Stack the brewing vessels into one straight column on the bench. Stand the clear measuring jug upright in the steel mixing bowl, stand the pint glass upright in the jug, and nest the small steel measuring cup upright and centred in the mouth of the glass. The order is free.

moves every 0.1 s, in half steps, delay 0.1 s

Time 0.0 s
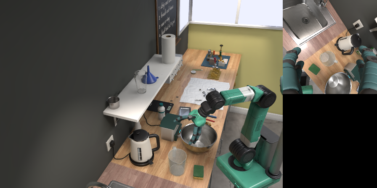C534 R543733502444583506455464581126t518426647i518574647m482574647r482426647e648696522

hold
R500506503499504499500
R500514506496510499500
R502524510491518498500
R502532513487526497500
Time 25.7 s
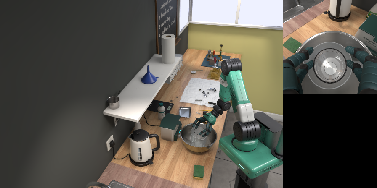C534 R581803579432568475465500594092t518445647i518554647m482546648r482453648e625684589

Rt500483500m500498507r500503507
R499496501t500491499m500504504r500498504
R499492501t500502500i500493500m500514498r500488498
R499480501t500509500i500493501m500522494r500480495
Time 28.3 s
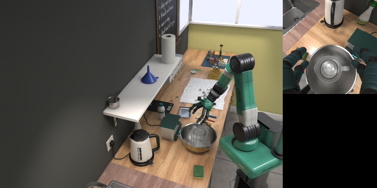C534 R572770578440579484475501597106t518439647i518561647m482561646r482439647e624658548

R420446482501516490500
R421446484501516493500
R425448482501516493500
R425448482500518494500
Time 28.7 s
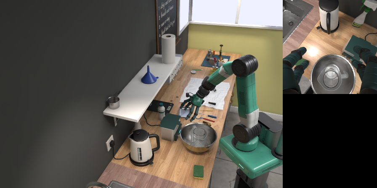C534 R555759575446584492486500599106t518439647i518561647m482561646r482439647e622655534

R424448481500518497500
R422448482500520500500
R421446481499520501500
R421446481499522504500
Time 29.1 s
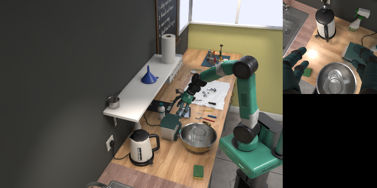C534 R539748571448585499498500600106t518439647i518561647m482561646r482439647e621655529

R418444481500522506500
R417446480501524508500
R417444480501524511500
R422448479501524514500
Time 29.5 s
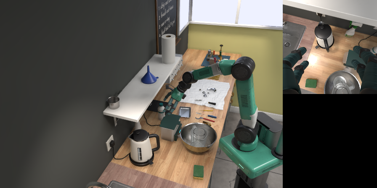C534 R522737567446584508514499599106t518439647i518561647m482561646r482439647e617655527

R425450479502524515500
R429452480504524517500
R435456483504522517500
R439460484504522517500
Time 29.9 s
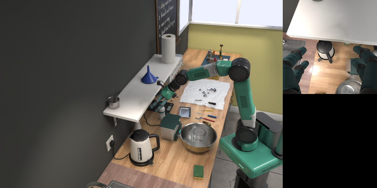C534 R507726563440578519530500595106t518439647i518561647m482561646r482439647e612656526

R441462485507520517500
R438462485507520517500
R433462486507522517500
R428462487508522518500
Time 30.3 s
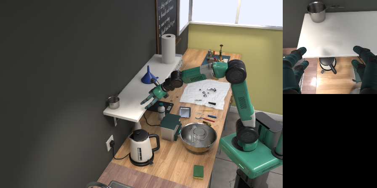C534 R494718561435570531543500590106t518439647i518561647m482561646r482439647e606657524

R414464488511524518500
R403468492510524516500
R394478497509520514500
R393490504509516511500
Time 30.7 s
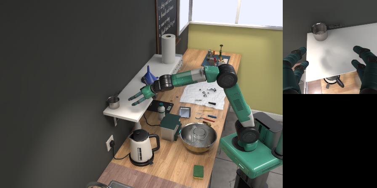C534 R477710559434560546558500582106t518439647i518561647m482561646r482439647e593663522

R400502510508512509500
R413510514505508507500
R436512512
R457508510
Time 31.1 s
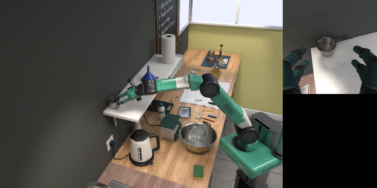C534 R455710561436554555565500576106t518439647i518561647m482561646r482439647e570678522

R481504507
hold
hold
hold
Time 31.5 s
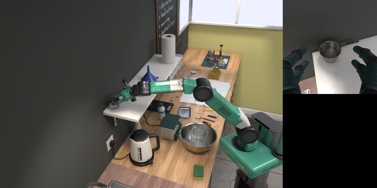C534 R451711562436554555565500576106t518439647i518561647m482561646r482439647e567680522

hold
R491506508t500505500i500495500m500494500r500505500
R481514515
R470524524501500501500t500504500m500494500r500505500
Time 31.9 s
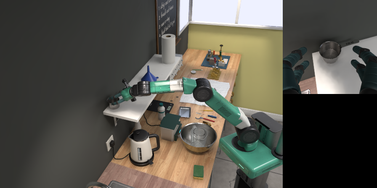C534 R450711563436553555565500576101t518442647i518559647m482558646r482441647e566681522

R465526530t500502500i500496500r500504500
R466526529
R470524524t500502500
R476520521t500503501i500493501m500491501r500508501
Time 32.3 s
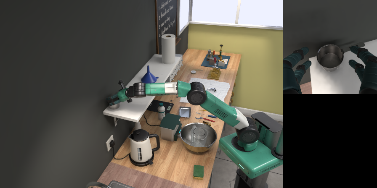C534 R444717568435553555565500576093t518445647i518554647m482554646r482446647e560688525

R483514517t500501500i500499500m500499500r500501500
R491506508i500501500r500499500
hold
Rm500502500
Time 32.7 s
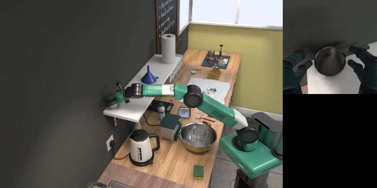C534 R440719571435553555565500576090t518446647i518553647m482552647r482448647e556693527

R500500500
hold
Rt500503500i500497500m500496500r500503500
R500502500t500511500i500486500m500485500r500514500
Rt500511500i500491500m500490500r500510500
Rt500509500i500490500m500495500r500510500
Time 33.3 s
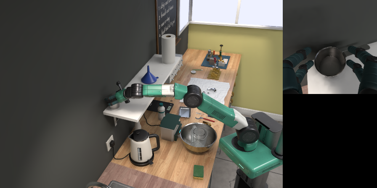C534 R440719571435553555565500576076t518453647i518546647m482545647r482454647e556693527

Rt500505500i500496500m500501500r500499500
Rt500504500i500496500
Rt500501500i500488498m500484499r500514499
Rt500511498i500472493m500468494r500531494
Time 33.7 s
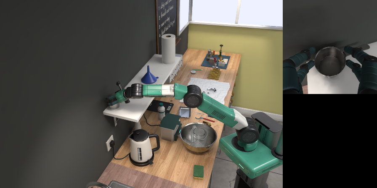C534 R440719571435553555565500576063t518461647i518539647m482545647r482455647e556693527

Rt500519496i500466490m500460490r500540490
Rt500498500i500511502m500496500r500504500
Rm500495500r500505500
hold
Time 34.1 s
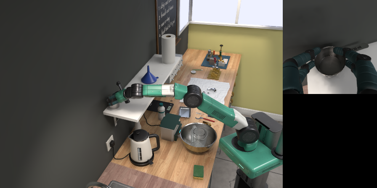C534 R440719571435553555565500576039t518468646i518523644m482543647r482457647e556693527

R499500501m500493500r500507500
Rm500492499r500508499
Rm500491499r500509499
R500498500m500490499r500510499
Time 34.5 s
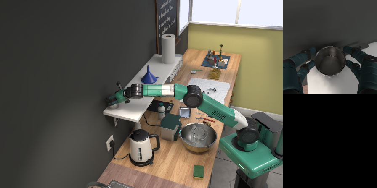C534 R440719571435553555565500576061t518461646i518538647m482544647r482457647e556694527

R507482498m500489499
R518466495500498500500m500488499r500511499
R542460489500494500500m500487499r500512499
R566466483500490500500m500487499
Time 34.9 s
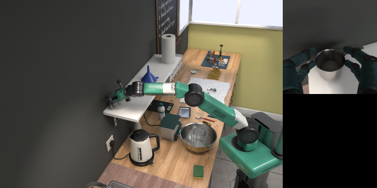C534 R443715570435553554564500577061t518461646i518538647m482542646r482458646e557691527

R586476478501484501500r500512499
R598488474501480501500m500487499r500513499
R606498474500480500500m500486499r500514499
R609504473500480500500
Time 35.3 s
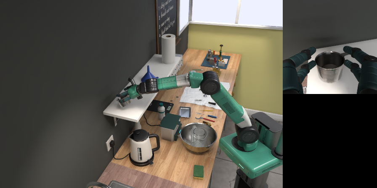C534 R460711565428551547555500584061t518461646i518538647m482541647r482458646e577672526

R612506473500478500500r500515499
R613506472500476500500m500485499
R615510476500476500500r500516499
R615518482500476500500m500484498
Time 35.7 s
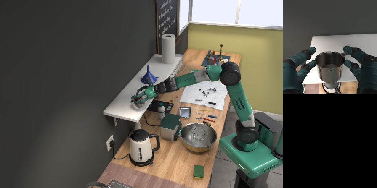C534 R482711560421550535541500591061t518461646i518538647m482542647r482458647e600659524

R607526491500476500500m500483498r500517498
R597532495500474500500
R592540501500474500500m500482498r500518498
R594550508500472500500m500482497
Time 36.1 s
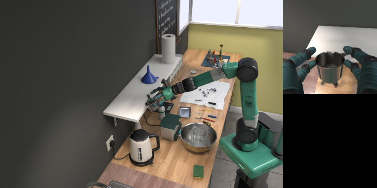C534 R506717558415549519522500598061t518461646i518539647m482541647r482458647e624654522

R596558515500470500500r500519497
R595564522500470500500m500481497
R590568528500470500500m500481497r500520497
R585570530500470500500m500480497
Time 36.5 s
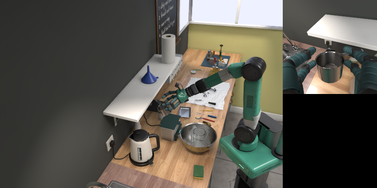C534 R523727560412548503503500600061t518461646i518539647m482541647r482458647e628653522

R583572533499468501500r500521496
R584572534499468501500
R584570534499470501500m500479496
R586570533500470503500r500522496
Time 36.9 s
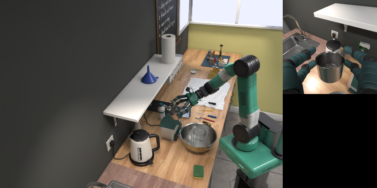C534 R541742566413547483481500598061t518461646i518539647m482541647r482459647e623655533

R586570533500468503500m500478496
R586572536500468500500
R583572536500468500500m500477496r500523496
R583572533500468500500m500477495r500523495
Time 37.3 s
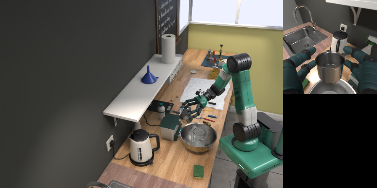C534 R559756572418545465461500592061t518461646i518539647m482541647r482459647e622661554

R583576533500468500500r500524495
R580580533500470500500m500476495
R571584531500474500500
R554584524500480500500m500475495r500525495
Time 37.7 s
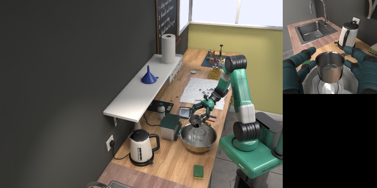C534 R576771578427543448442500582061t518461646i518539647m482541646r482459647e626673576

R538578515500486500500
R520564507500492500500m500474495
R507542504501496499500r500526495
R501520501
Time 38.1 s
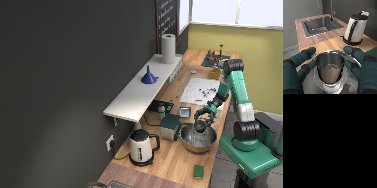C534 R583785580431542441435500576061t518461646i518539647m482541646r482459647e628686591

Rm500473494r500527494
hold
R500500500m500472494
Rr500528494
R500500500497498503500
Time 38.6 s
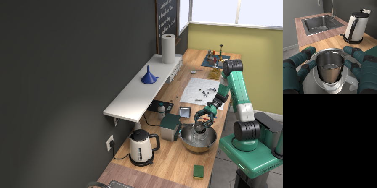C534 R583787580432543441435500576061t518461646i518539647m482541646r482459647e628688592

R502500504493496507500m500471494
R505504507489494512500r500529494
R505504507485490516500m500470494
R505504507481488518500
